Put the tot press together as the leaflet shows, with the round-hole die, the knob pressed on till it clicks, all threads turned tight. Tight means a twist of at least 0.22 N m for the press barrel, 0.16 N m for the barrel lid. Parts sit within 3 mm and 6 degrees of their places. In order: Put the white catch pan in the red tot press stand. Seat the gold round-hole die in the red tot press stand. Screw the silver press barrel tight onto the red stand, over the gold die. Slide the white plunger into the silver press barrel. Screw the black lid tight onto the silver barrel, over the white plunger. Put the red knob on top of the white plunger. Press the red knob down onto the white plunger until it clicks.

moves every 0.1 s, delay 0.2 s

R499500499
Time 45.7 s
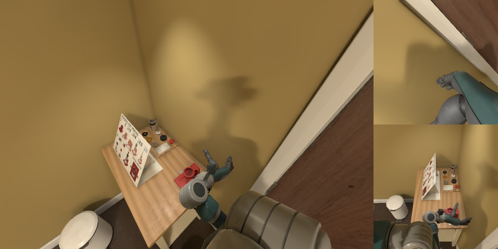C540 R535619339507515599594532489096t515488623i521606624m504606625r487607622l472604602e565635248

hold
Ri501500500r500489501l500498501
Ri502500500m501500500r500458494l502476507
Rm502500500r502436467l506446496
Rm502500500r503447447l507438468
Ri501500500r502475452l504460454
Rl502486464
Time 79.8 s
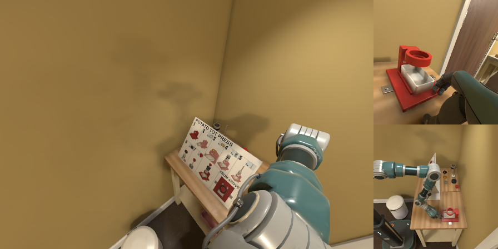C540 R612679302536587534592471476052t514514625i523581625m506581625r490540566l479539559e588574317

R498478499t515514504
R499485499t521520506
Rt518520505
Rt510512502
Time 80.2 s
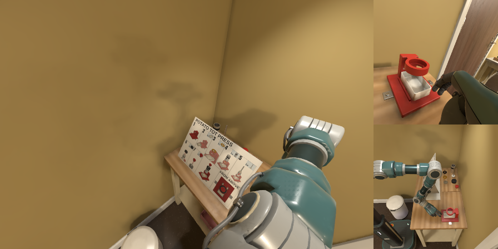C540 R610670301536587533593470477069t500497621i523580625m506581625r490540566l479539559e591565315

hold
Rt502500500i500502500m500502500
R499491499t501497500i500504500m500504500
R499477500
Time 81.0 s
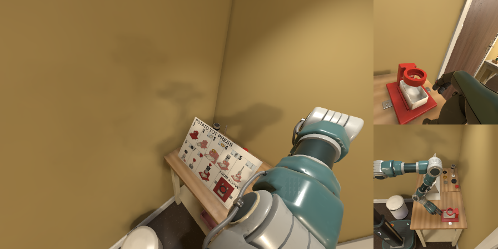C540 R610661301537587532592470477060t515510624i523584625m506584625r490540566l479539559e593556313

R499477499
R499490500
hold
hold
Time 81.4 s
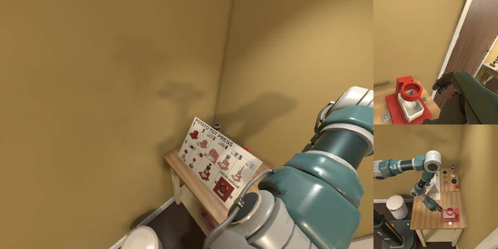C540 R610647301537587532593470477060t515509624i523584625m506584625r490540566l479539559e595541307

hold
hold
R499500499
R499505499e500506500
R499512499e500513500
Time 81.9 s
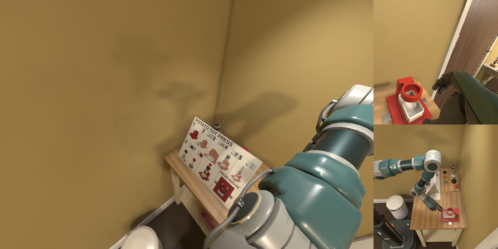C540 R610646301536587533593470477060t515509624i523584625m506584625r490540566l479539559e595540307

R499516500e500517499
R499513500e500513499
hold
hold
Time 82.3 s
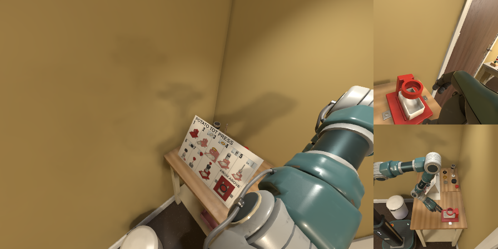C540 R610647301537587533593470477060t515509624i523584625m506584625r490540566l479539559e595541307

hold
hold
R500500498500502500500
R505494492500510504500
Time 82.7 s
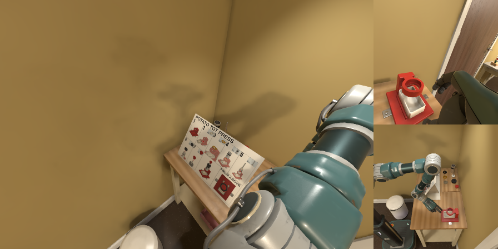C540 R610646301537587533593470477060t515509624i523584625m506584625r490540566l479539559e595540307

R510488487501519508500
R511485489505526511500
R510487499510530513500
R509489514514531513500e503467465
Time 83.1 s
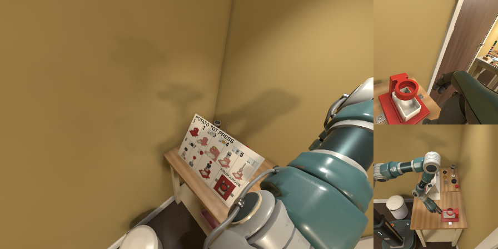C540 R613643298535590527589477460060t515509624i523584625m506584625r490540566l479539559e596529300

R507491528517530513500e504478467
R504492540520528513500e505487472
R501492548522526513500e506496478
R497491554522525513500e508503483
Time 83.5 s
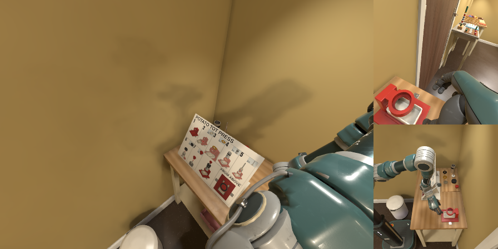C540 R616639304531590531568502427060t515509624i523584625m506584625r490540566l479539559e597520289

R494489558522523514500e510510486
R491488560521521515500
R489487559520520515500
R486486559519519516500
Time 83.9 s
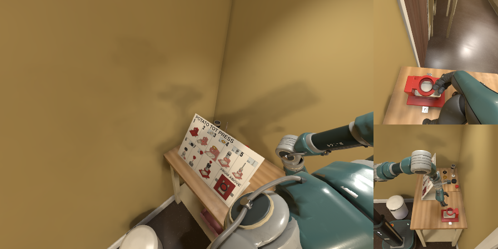C540 R615634330528582550529543414060t515509624i523584625m506584625r490540566l479539559e601521280

R483485558518518517500e510523501
R481485557517518518500e510526504
R479485557517518520500e508527509
R476486557515519522500e505528514
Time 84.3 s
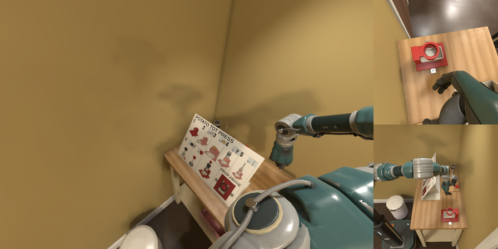C540 R611628352525574562497565424060t515509624i523584625m506584625r490540566l479539559e604526279

R472487555513519524500e503529517
R468490553511520526500e500530522
R465495549508521528500e497530526
R463502544504521529500e494532529
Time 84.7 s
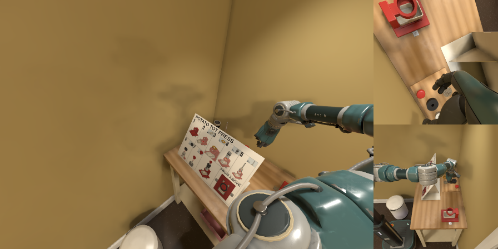C540 R601621377521567571456571446060t515509624i523584625m506584625r490540566l479539559e606537284

R461508539501520529500
R459515532496520529500
R459521525492520529500
R460528518488521527500
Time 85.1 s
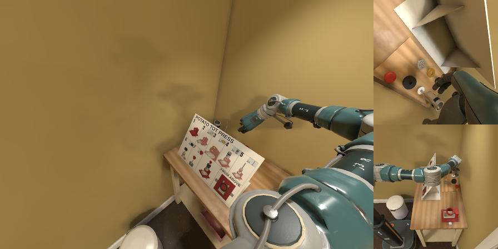C540 R584623398512571569413542473060t515509624i523584625m506584625r490540566l479539559e602552298

R462533512485521526500
R464536507483521524500
R469536503481521523500
R475536499480521520500
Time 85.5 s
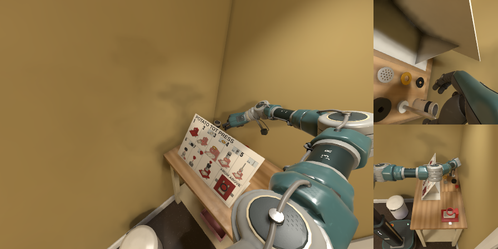C540 R569634405501584554400505494060t515509624i523584625m506584625r490540566l479539559e596557308

R482535497480522518500
R489530497482521515500
R495524498485519512500
R500517499488516509500
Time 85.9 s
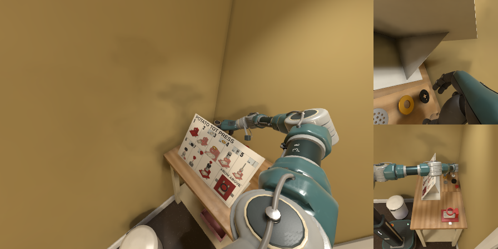C540 R558652405485595528408476531060t515509624i523584625m506584625r490540566l479539559e585565321

R502512499491513507500
R502506499495507503500
R500501498498502501500
hold
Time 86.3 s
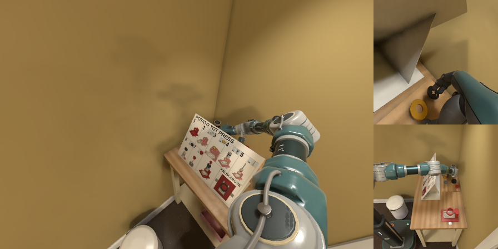C540 R557659405477596516421472554060t515509624i523584625m506584625r490540566l479539559e581569323

hold
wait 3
R499498497
hold
hold
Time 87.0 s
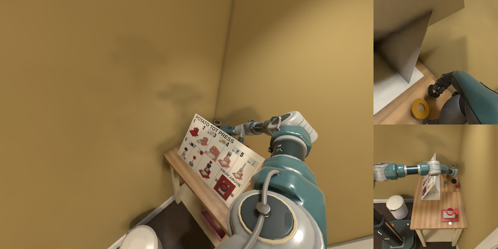C540 R557659405477596515421472554060t515509624i523584625m506584625r490540566l479539559e581569323

hold
R495506499495500493500
R491514500491500487500
R490518502490500485500
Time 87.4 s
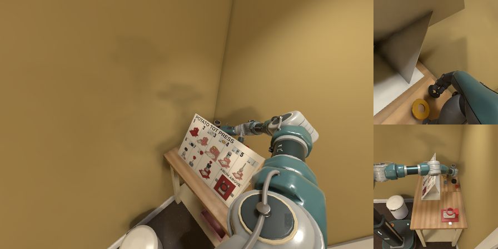C540 R557659404477596515421472554060t515509624i523584625m506584625r490540566l479539559e581569323

R492518502492500486500
R495515500496500491500
R498511498
R501506497
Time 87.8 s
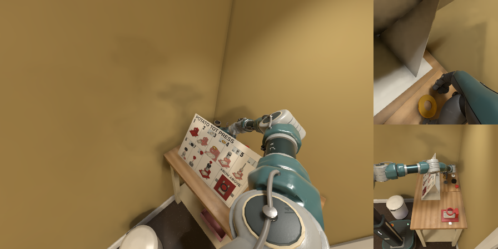C540 R555667405495600502418495557060t515509624i523584625m506584625r490540566l479539559e575571327

R500501497500500500500
hold
R499498498
hold
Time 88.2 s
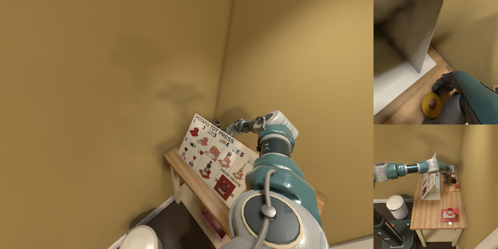C540 R554670405498600501418498557060t515509624i523584625m506584625r490540566l479539559e572573329

hold
R500500498
R499501498
R499503497
R499504497
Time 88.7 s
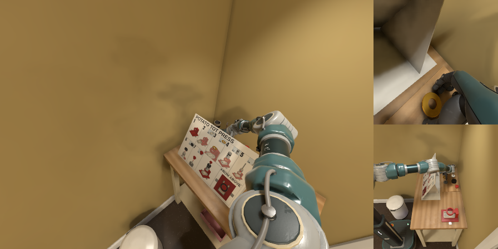C540 R554671405498600501418498557060t515509624i523584625m506584625r490540566l479539559e572573329

R500504498
R499498498
Rm500500501
hold
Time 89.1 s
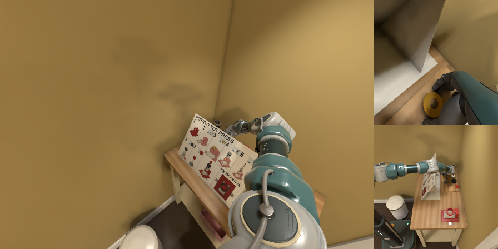C540 R554672405499600501418498557060t515509624i523584625m506584625r490540566l479539559e571574329

hold
hold
hold
R499498497
R499497497
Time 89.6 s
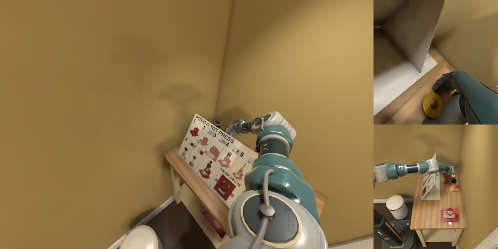C540 R554672405498600501418498557060t515509624i523584625m506584625r490540566l479539559e571574329

Rm501500500
R500497499
hold
hold
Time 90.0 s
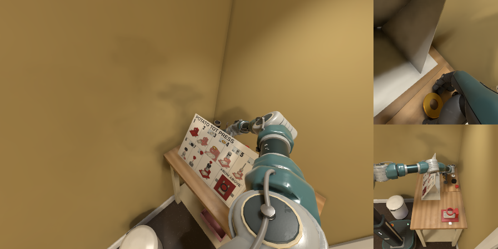C540 R554671405498600501418498557060t515509624i523584625m507584626r490540566l479539559e572573329

hold
Rm499500500
hold
R500498497
hold
R500498498
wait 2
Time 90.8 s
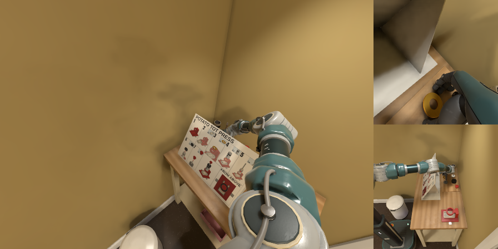C540 R554671405498600501418498557060t515509624i523584625m506584626r490540566l479539559e572573329

Rt500506500i500494500m500494500
Rt500511500i500489500m500489500
Rt500505500i500498500m500498499
Rt500501500i500499500m500499500
Ri500496500m500499500
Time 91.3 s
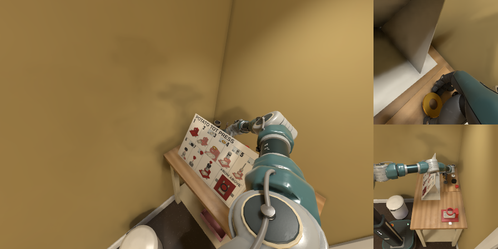C540 R554671405498600501418498557046t515516624i523577625m506577626r490540566l479539559e572573329

R500498498t500504500i500496500m500495500
Rt501511499i500494500m500493499r500500498l500501498
Rt501517498i499493499m500492498r500500497l501500497
hold
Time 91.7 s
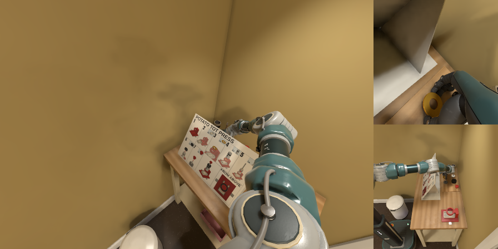C540 R554671405498600501418498557045t515516624i524575625m506576625r490540566l479539559e572573329

Rt501516497i499490498m500490497r500500497l501501498
R500496497m500490498r500500497l500500498
R501482497503499498500l500500498
R505468495507498496500m500491498r500500497l500500498
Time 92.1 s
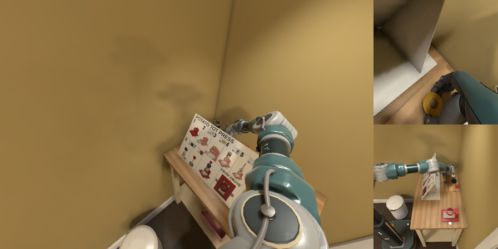C540 R554671405498600501418498557042t515518625i524575625m506575625r491540562l479540556e572573329

R518462489512497494500
R531464483516496493500i499492499m500492498r500500497l500501498
R539467481518495492500
R541470480517495492500
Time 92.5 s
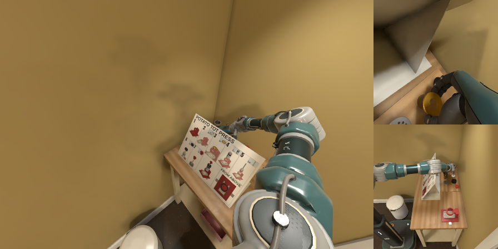C540 R562658402506598517415496553042t515517624i524574625m506575625r491540559l479540553e589562317

R541473477514495492500r499501499l500501499
R541476473511496492500
R540479469508496492500e523491457
R539482466505497493500r500502499l500501499e519493460
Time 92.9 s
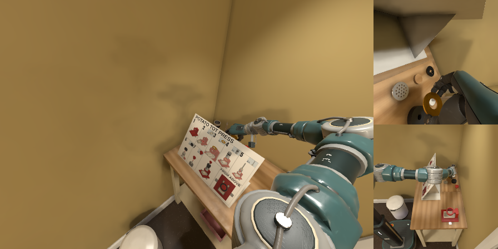C540 R580646394517591538412497547042t515517624i524574625m506575625r490540557l479541552e603557298

R538485463502497494500e515492462
R536488462499498494500e511490466
R534491460497498494500e509491467
R533493458496498495500e507492469
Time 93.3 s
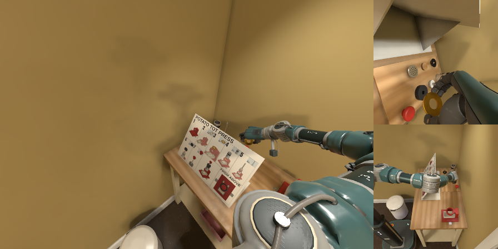C540 R597640379524587543410504543042t515517624i524574625m506575625r490542556l478542551e609551281

R532495456494498498500
R530497455493498500500
R529500455492499501500
R526502454491499503500
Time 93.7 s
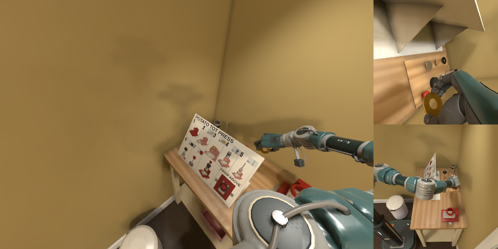C540 R611638361526589537409510540042t515517624i524574625m506575625r490542556l478542551e612548267

R524504453489499506500e502506482
R522506452488499508500
R521509452488499509500
R519510453488499510500
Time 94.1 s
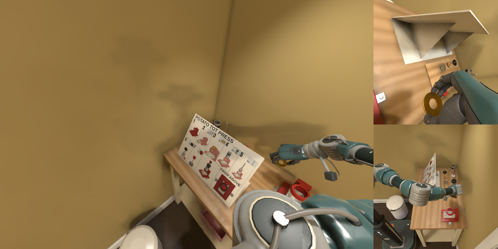C540 R621641340518595524407509536042t515517624i524574625m506575625r490542556l478542551e613548258

R517509457488499509500
R515509463489499508500
R511510474490499508500
R507511483491499507500
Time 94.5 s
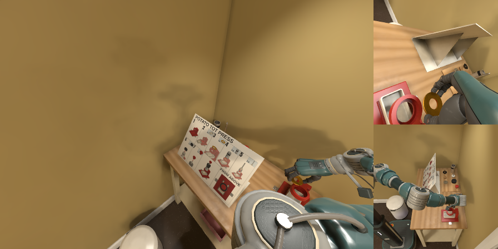C540 R629645322505600509406502534042t515517624i524574625m506575625r490542556l478542551e613551256

R502507493494500504500
R499502498
hold
hold
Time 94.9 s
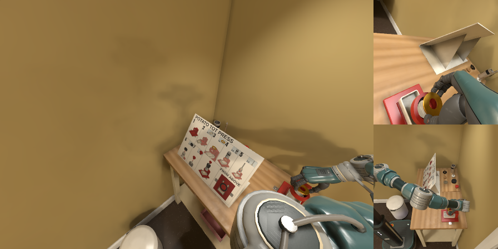C540 R630649317498600500406498533042t515517624i524574625m506575625r490542556l478542551e613555260

hold
hold
R498500501
R498501502
hold
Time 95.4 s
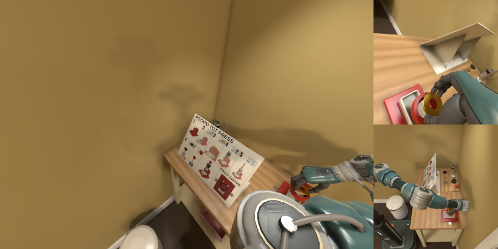C540 R631649317498600500406498534042t515517624i524574625m506575625r490542556l478542551e613555260

hold
hold
Re500508498
R498499500e501515493
hold
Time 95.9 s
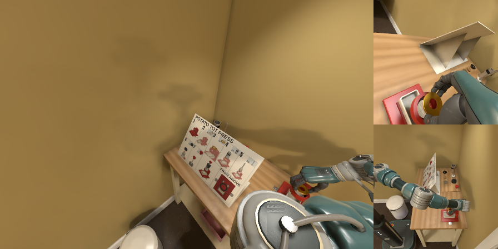C540 R631649317498600500406498534042t515517624i524574625m506575625r490542556l478542551e613556260

hold
R498498501
hold
hold
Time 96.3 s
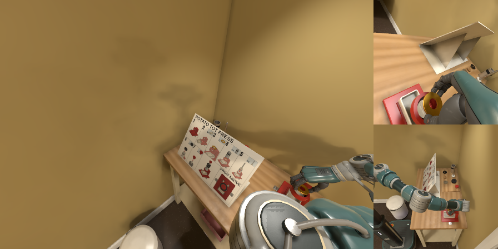C540 R630649317498600500406498534042t515517624i524574625m506575625r490542556l478542551e613558258

hold
R500503498500499499500t500515498r500501499
R501507498t499513498i499493499m501493498
R501507499t499512498m501494498
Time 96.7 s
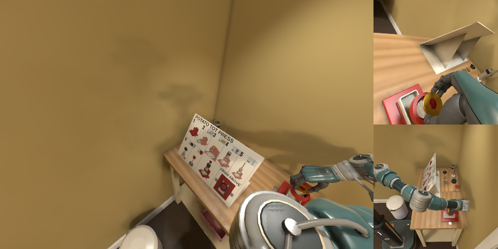C540 R631649317498600500406498533042t515517624i524574625m506575625r490542556l478542551e613558258

R499505499t500512498i499494499
Rt501511498i499495499
Rm500495499
Ri499496499
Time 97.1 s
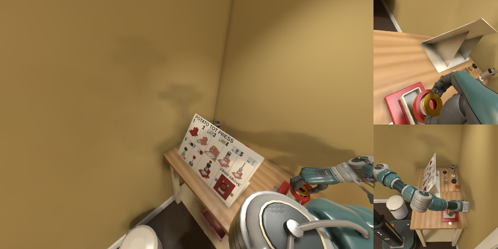C540 R631651317499600500406499533043t513516624i524574625m507574625r490543556l478542551e613560259

Rt503511499
hold
hold
R497501500
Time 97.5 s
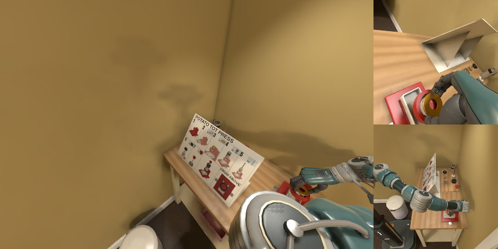C540 R631651317499600500406499533043t514516624i523574625m507574625r490543556l478542551e613560259

Rt502511499m500496500
Rt502511499
hold
hold
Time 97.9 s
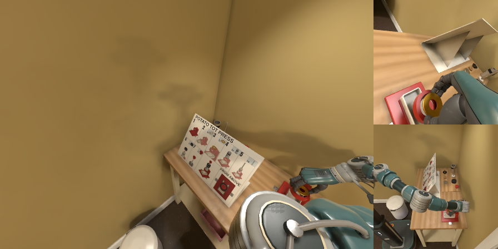C540 R631651317499600500406499533043t515516624i523574625m507574625r490543556l478542551e613560259

R498499500
hold
hold
hold
